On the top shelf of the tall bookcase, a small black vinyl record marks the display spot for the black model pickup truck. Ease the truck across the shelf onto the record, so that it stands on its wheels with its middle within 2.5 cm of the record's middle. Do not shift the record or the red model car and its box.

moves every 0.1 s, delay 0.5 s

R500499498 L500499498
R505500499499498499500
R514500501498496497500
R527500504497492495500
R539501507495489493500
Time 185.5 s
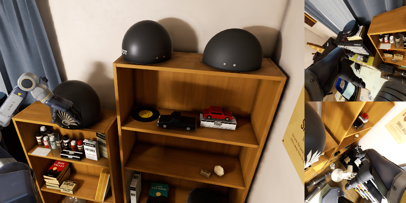C530 R403644455498600501599501515096t515488623i521606624m504606625r487607622l472604602e329645422 L301644443500600500554500416096t515512623i521394624m504394625r487393622l472396602e325660386

R547502508494487491500e520499519 L500500498
R550502509494485490500e523502521
R550502509493485490500e528506524
R549502509493485489500e529507523
R550502508494485489500e527501517
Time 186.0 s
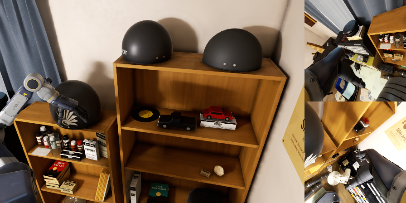C530 R412644457504600497597497524096t515488623i521606624m504606625r487607622l472604602e331644424 L301644443500600500554500416096t515512623i521394624m504394625r487393622l472396602e325659386

R550502508494485489500e530502517
R549502508494485489500e532505517
R550502508493485490500
R550502509493485490500e536503513
R550502509494485489500e540509514
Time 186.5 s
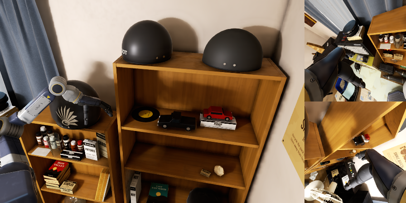C530 R440646462524596487585485551096t515488623i521606624m504606625r487607622l472604602e345644436 L301644444500600500554500416096t515512623i521394624m504394625r487393622l472396602e325660386

R550503508494485489500e546516514
R551502508494485489500e551520512
R551503508494485490500e556524508
R550503508494485490500e557525503
R550504509493485490500e556522497
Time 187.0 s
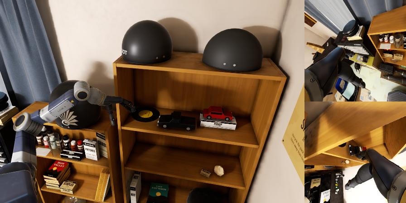C530 R469647468545588484564480574096t515488623i521606624m504606625r487607622l472604602e363644443 L301644444500600500554500416096t515512623i521394624m504394625r487393622l472396602e325660386

R550504513494485490500e555518491
R545506519495487491500e549514487
R537509526496489493500e539506486
R525509530498493496500e527500488
R514508530499497498500e518496491
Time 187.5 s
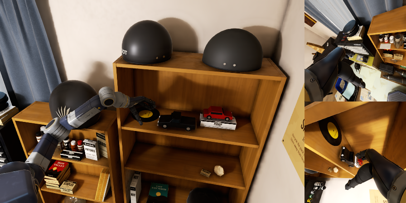C530 R494648473563577488540481590096t515488623i521606624m504606625r487607622l472604602e392654448 L301644444500600500554500416096t515512623i521394624m504394625r487393622l472396602e325660386

R506507524500498498500
R502504517
R500502509
hold
R500499498
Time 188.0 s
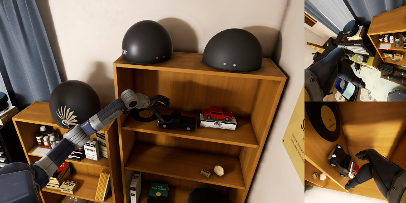C530 R518653487574567495519487597096t515488623i521606624m504606625r487607622l472604602e415659442 L301644443500600500554500416096t515512623i521394624m504394625r487393622l472396602e325660386

hold
hold
R503503498
R509508498501500499500
R515512497
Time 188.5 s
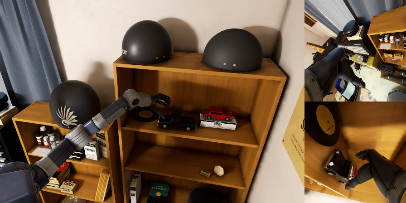C530 R520655494575566496517486598096t515488623i521606624m504606625r487607622l472604602e418658440 L301644444500600500554500416096t515512623i521394624m504394625r487393622l472396602e325660386

R519514497501500499500
R520515497
R517514497
R515512497
R514512498
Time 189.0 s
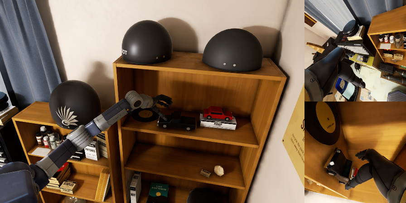C530 R522656494575566497517486597096t515488623i521606624m504606625r487607622l472604602e420659439 L301644444500600500554500416096t515512623i521394624m504394625r487393622l472396602e325660386

R513511497
R511508496
R507504495i500498501
hold
L500499497
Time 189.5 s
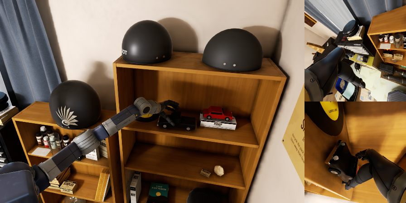C530 R533665494576565497517485597096t515488623i521607624m504606625r487607622l472604602e428660434 L301644444500600500554500416096t515512623i521394624m504394625r487393622l472396602e325660386

Ri499498501
Rm500499500r500499500
R499500497i500499500m500491500r500491500l500493504
Rm500488500r500488500l500491505
Rm500488500r500488500l501491504
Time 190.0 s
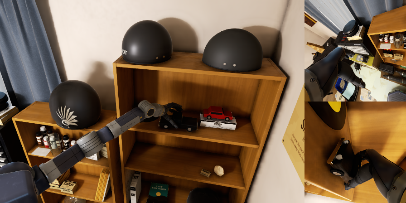C530 R537668494576565497517485597096t515487623i521607624m504606625r487607622l472604602e434658429 L301644443500600500554500416096t515512623i521394624m504394625r487393622l472396602e325660386

Rt501503501i500498501m500501500r500499500l500499501
Rt501518504i499491503m500501500r500502500l500502499
Rt501533505i499483504m500497500
Rt501540503i499478504m500492500
Ri499478504
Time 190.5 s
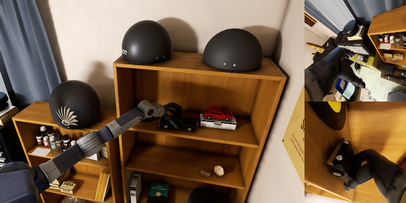C530 R537668495576565497517485597096t514486622i521606624m504598625r488599622l472599605e434658429 L301644444500600500554500416096t515512623i521394624m504394625r487393622l472396602e325660386

R499497498t503539500i499475502m500490499r500495500l500496502
R499494498
R499492497i498479501m500490499r500495500
R498490497t502539500i499483501r500494501
R497491496
